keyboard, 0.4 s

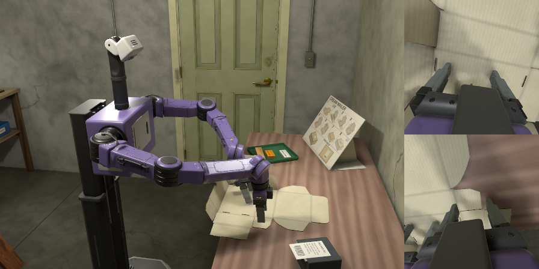R 208 861 1271, 10 99 3, -24 6 -97, 65. L 186 898 1478, 31 95 -8, -24 0 -97, 94. Base. Camera 1736, -1 38 93, 100 3 0

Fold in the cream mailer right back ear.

R> f18 w1 e1
